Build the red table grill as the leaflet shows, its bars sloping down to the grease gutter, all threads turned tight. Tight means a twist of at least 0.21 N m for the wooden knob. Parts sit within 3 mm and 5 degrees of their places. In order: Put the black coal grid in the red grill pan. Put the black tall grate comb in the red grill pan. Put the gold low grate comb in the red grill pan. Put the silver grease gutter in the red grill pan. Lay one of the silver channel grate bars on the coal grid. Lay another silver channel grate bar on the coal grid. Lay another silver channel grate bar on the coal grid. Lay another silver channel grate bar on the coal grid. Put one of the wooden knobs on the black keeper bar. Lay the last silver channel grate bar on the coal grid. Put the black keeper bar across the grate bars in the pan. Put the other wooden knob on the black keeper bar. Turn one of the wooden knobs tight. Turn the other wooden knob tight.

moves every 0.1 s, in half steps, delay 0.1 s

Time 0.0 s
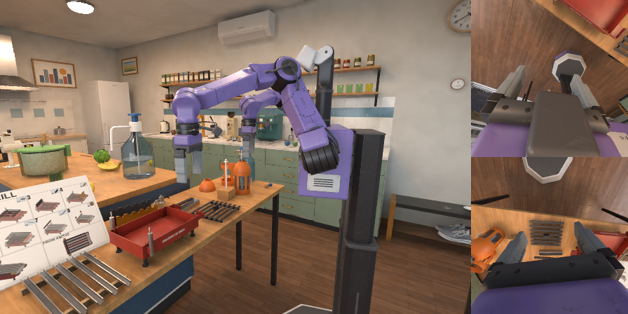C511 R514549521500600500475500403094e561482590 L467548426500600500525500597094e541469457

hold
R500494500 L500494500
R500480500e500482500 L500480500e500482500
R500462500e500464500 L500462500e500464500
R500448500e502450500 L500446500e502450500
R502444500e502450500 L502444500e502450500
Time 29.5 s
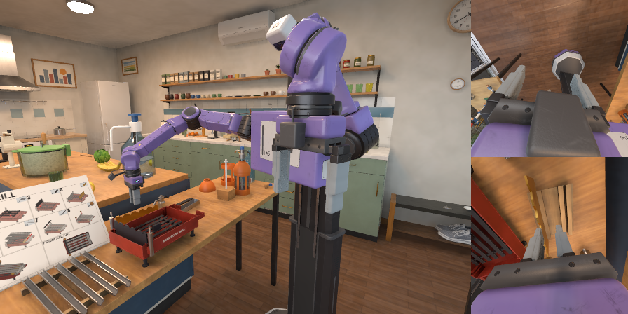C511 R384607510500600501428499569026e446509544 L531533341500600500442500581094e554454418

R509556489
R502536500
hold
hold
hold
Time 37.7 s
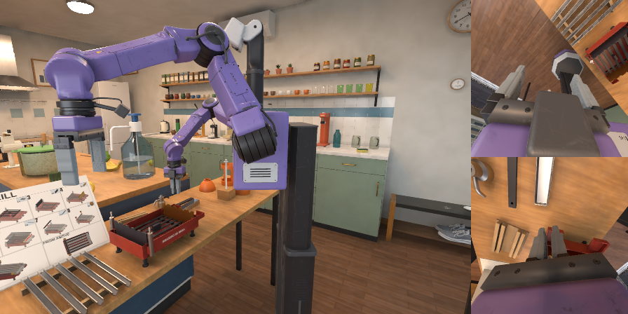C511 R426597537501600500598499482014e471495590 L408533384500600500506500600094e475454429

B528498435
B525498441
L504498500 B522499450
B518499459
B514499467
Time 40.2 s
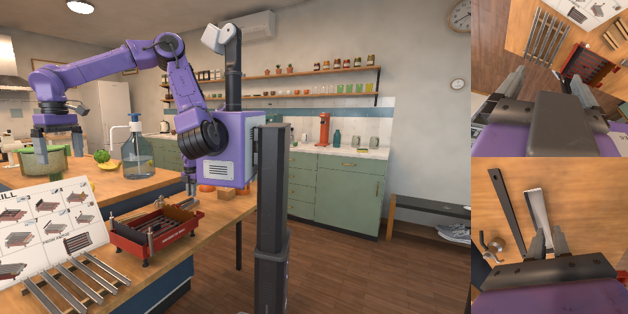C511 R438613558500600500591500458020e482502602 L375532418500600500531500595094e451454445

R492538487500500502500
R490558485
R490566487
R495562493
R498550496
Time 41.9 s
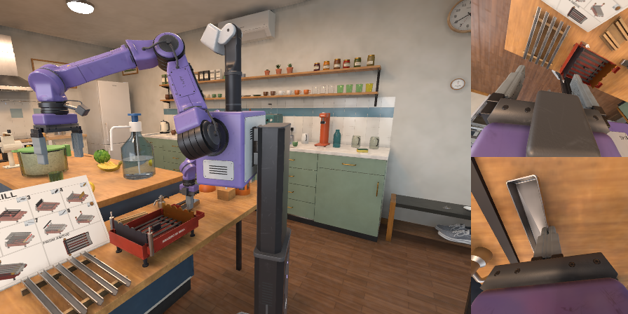C511 R436626555500600500591500458002e473511599 L375532418500600500531500595094e451454445

R502408482500482500500
R507388461500466500500e517426492
R511390440500446500500
R513408426500432498500
R514438418500424498500
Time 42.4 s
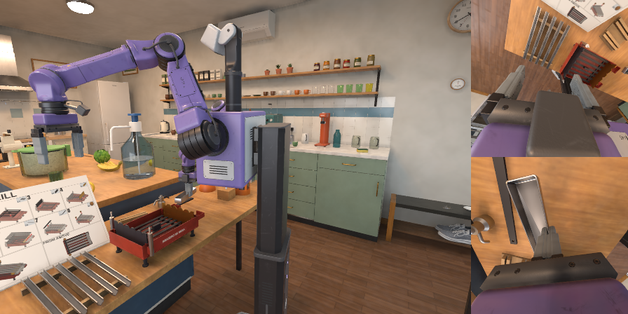C511 R438605546499600500599501488002e476496597 L375532418500600500531500595094e451454445

R514462418500424500500
R514480418500424500500
R514490418500424500500
R514496418500424500500
R514498418500424500500
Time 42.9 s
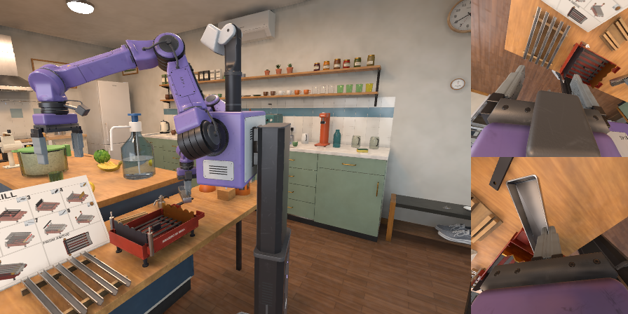C511 R441600526500600500588500548002e465491586 L375532418500600500531500595094e451454445

R512498418498426500500
R513502424498430500500
R509514442498446500500e461504446
R508526463500466500500
R502522484500484500500
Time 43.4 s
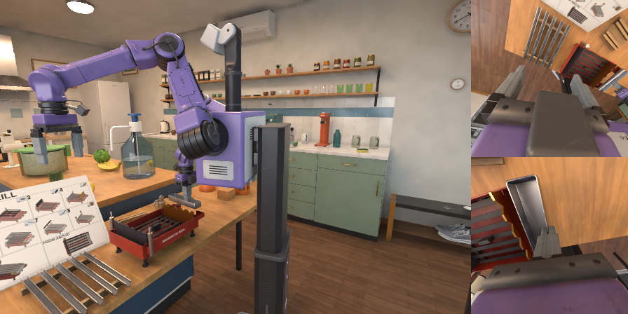C511 R443602511500600500554500584002e454492573 L375532418500600500531500595094e451454445

hold
R500502500
hold
hold
R502508500498502500500
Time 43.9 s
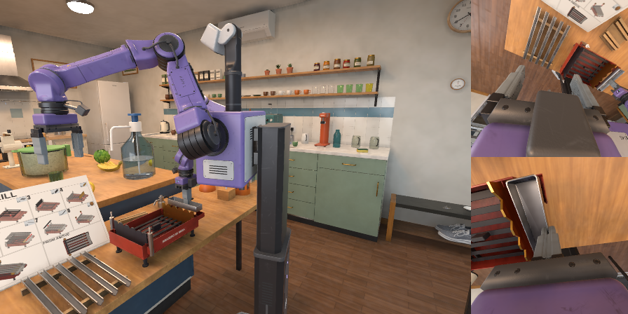C511 R443604510500600500552500585002e453492572 L375532418500600500531500595094e451454445

R504520498
R502528498
R500528500
R500526500
R502522500
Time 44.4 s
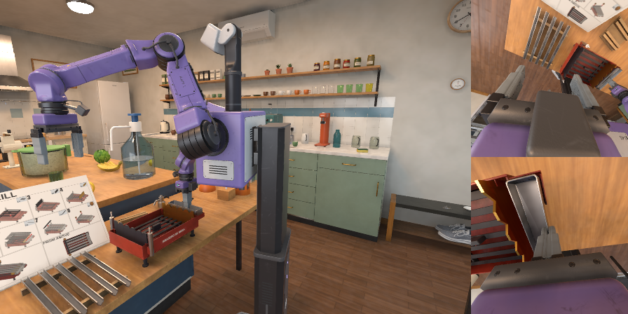C511 R444609510500600499553501585002e451496571 L375532418500600500531500595094e451454445

R502514500
hold
hold
hold
R500500500500500500514
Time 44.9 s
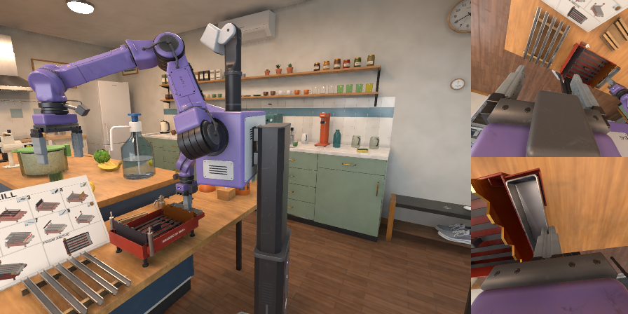C511 R444611510500600499553501585002e450498570 L375532418500600500531500595094e451454445

hold
R500498500
R500482500
R500456502
R494434519
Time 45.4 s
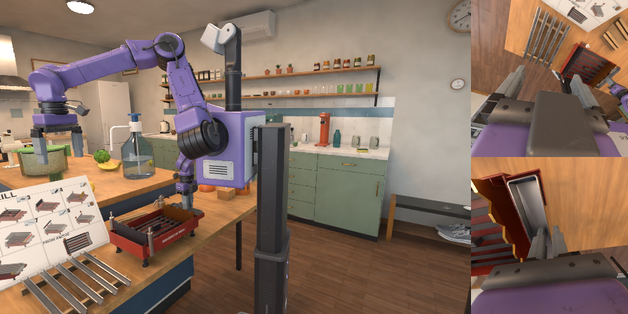C511 R444608510500600499553501585016e452496571 L375532418500600500531500595094e451454445

R485422546
R474436582
R467458607
R463480623
R459486630e578488563
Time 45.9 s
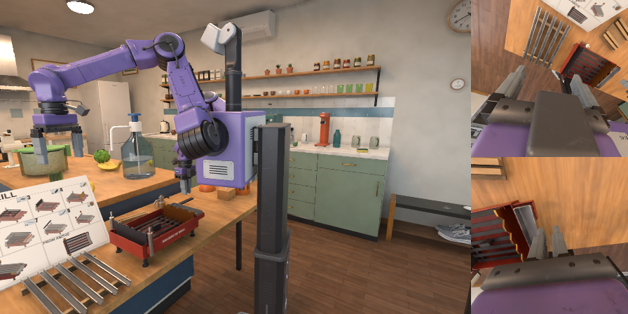C511 R437595532500600499553501585016e468487587 L375532418500600500531500595094e451454445

R457486630
R457486630
R459486628
R459488630
R458488632
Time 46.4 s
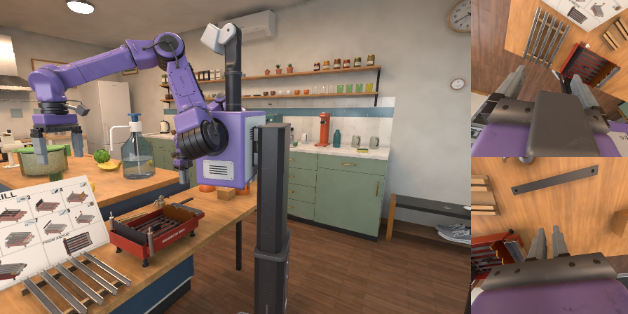C511 R428592558500600498553501585016e484487598 L375532418500600500531500595094e451454445

R458486632
R457486630
R459486624
R467490607
R474492582
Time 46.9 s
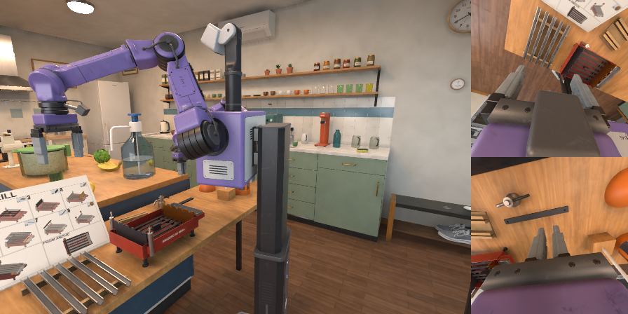C511 R419589587500600499553501585016e490491602 L375532418500600500531500595094e451454445

R484496550
hold
hold
R500498500502500500500
hold
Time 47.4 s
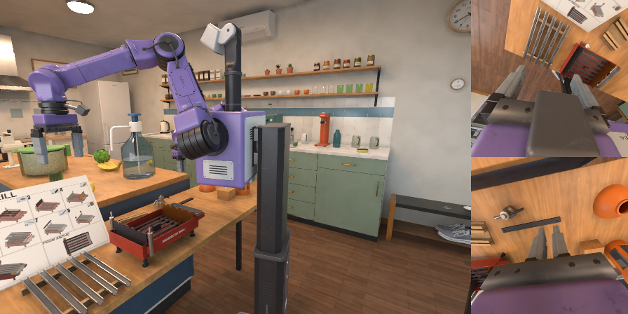C511 R417588594500600499553501585016e490492602 L375532418500600500531500595094e451454445

R500500500
L500502498
L501508488498500498500
L503522473497498494500e487498475
L505536457495498491500e477496457
L507552441495498489500e468496437
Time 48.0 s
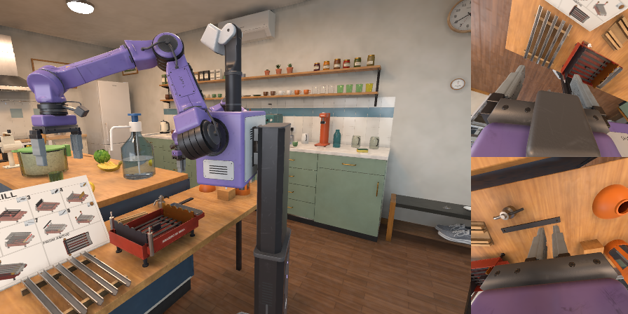C511 R417588594500600500553500585016e490492602 L375535415502600499530501595094e448454441

L509566426492500487500e461498426
L510582418490502487500e455504411
L512594414490506487500e453514399
L514606414491508489500e452524389
L512616418493512491500e454536383
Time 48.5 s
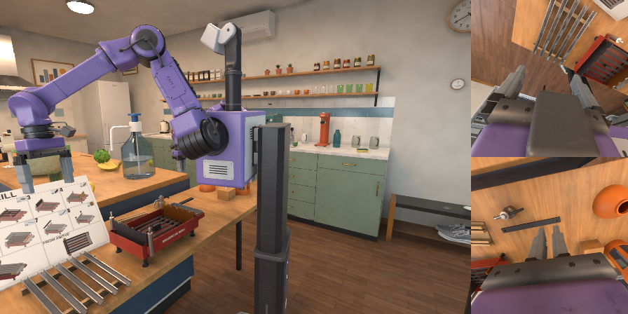C511 R417588594500600500553500585016e490492602 L377553398513599492532503595094e438456420

L513624426495514495500e457546378
L511630438500516500500e465556377
L510630450502518504500e473564380
L510626465505518507500e482572387
L508618479507516511500e492574398
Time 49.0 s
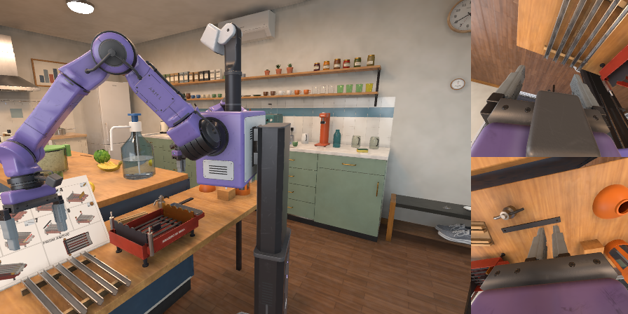C511 R417588594500600500553500585016e490492602 L380582382514598490543503590094e430469392

L505608491510514513500e499574409
L504596500512514515500e503568423
L503580506512512515500e508562435
L505564507510508513500e510550450
L503544510507506509500e510538465
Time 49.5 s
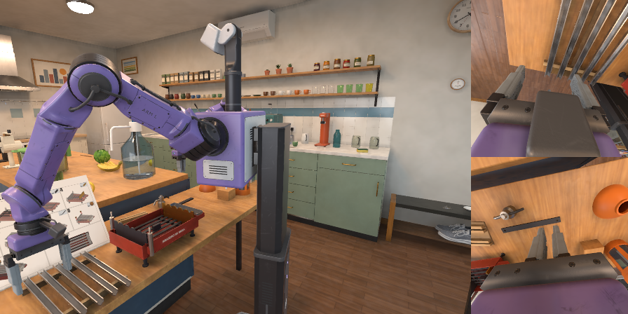C511 R417588594500600500553500585016e490492602 L381605381504600497553500585094e430485375

L501526508505504505500e506524479
L500512504502502504500
hold
hold
hold
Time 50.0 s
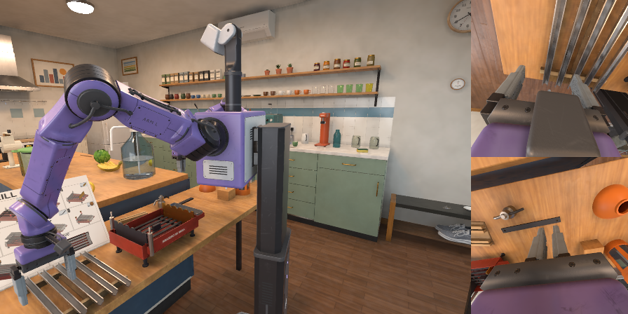C511 R417588594500600500553500585016e490492602 L381610382500600500555500584094e431488372

L485510510500500500460
L466520520500500500460
L444534535500500500460
L430544541500498500475
L438554538
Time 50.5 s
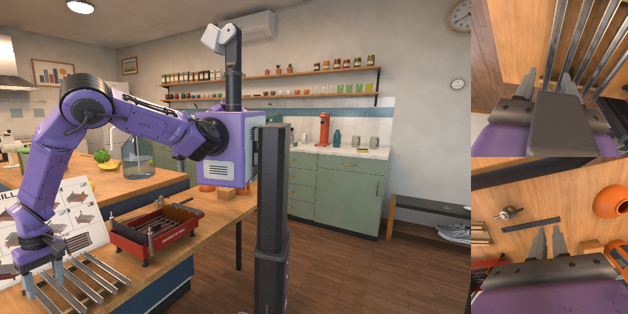C511 R417588594500600500553500585016e490492602 L373615387500600500554500584030e423495376

L457560527
L478556515
L493548507
L498528500
L500512500
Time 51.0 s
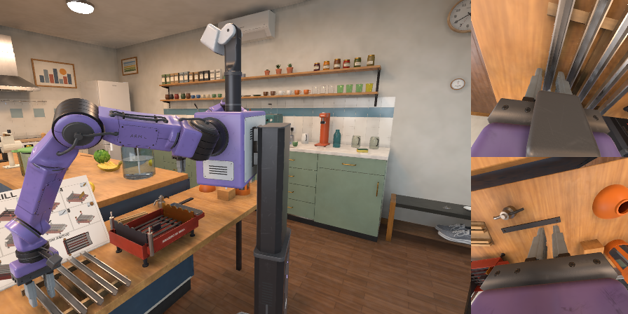C511 R417588594500600500553500585016e490492602 L367627391500600500554500584030e415505381

hold
hold
L500500500500500500470
hold
hold
hold
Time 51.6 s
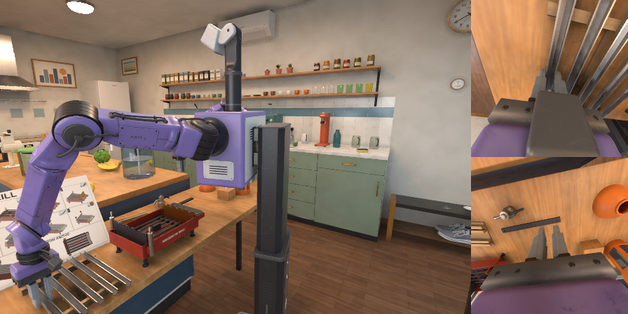C511 R417588594500600500553500585016e490492602 L367628391500600500554500584018e415505381

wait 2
L502472500
L503442506500504500500e522458485
L512412533500516500500e529434488
L526402565500530500500e528424501
L540404594498544500500e526418515
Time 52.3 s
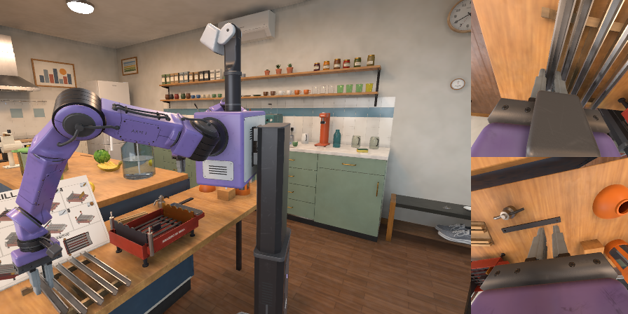C511 R417588594500600500553500585016e490492602 L369614396500600500561500579018e420495380

L545412607498550500500
L548420615498554500500
L548422617500556498500
L548422617500556498500e516448532
L549426619500556498500e514456531
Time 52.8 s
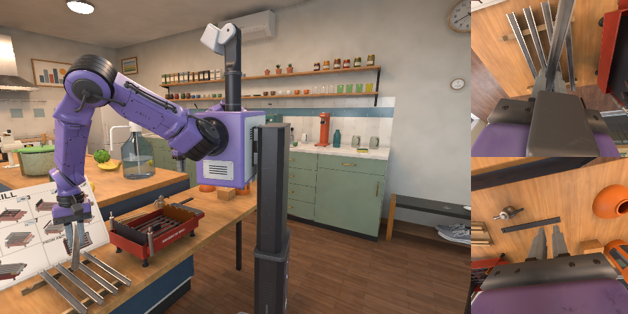C511 R417588594500600500553500585016e490492602 L380595422499600499588501547018e424478387

L551444623500558500500e501468540
L554468628498562500500e484480554
L556492632498564498500
L557508636500564498500
L557516638500564498500
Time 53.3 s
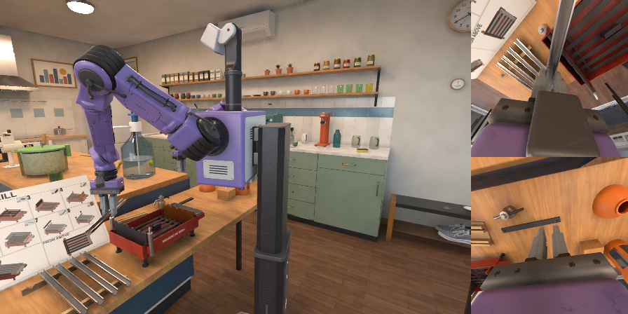C511 R417588594500600500553500585016e490492602 L392589451499600497600501499018e421474401

L557518638500564498500e462518599
L557518634500564498500e466526599
L554520626500560498500e471530594
L542526600502546500500
L528530565502530500500
